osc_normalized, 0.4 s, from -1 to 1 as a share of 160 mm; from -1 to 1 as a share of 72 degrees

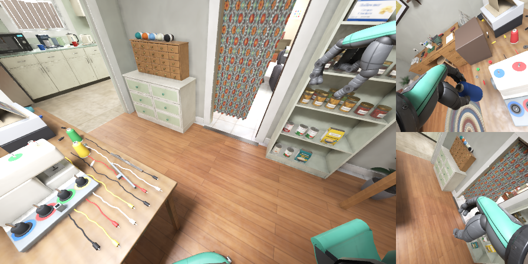R 314 -398 544, 14 -1 -99, 99 0 14, 44, tips 16 17 125, 24 76 125, 6 76 125, -10 40 66, -21 39 59. L 387 698 373, 1 -1 -100, -49 -87 1, 34, tips 15 -21 124, 23 -70 125, 6 -70 125, -10 -43 56, -22 -42 50. Base. Head -15 38. Camera 103 -23 657, 73 -21 -65, -27 -96 1

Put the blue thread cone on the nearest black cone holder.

[0.000, 0.000, 0.000, 0.000, 0.000, 0.000, 0.08, 0.000, 0.000, 0.000, 0.000, 0.000, 0.000, 0.000, 0.000, 0.000, 0.000, 0.000, 0.000, 0.000, 0.000, 0.000, 0.086, -0.369, 0.047, -0.003, -0.001, 0.212, 0.59, 0.000, 0.000, 0.000, 0.000, 0.000, 0.000, 0.000, 0.000, 0.000, 0.000, 0.000, 0.000, 0.000, 0.000, 0.000, 0.000, 0.000, 0.000, 0.000, 0.000]
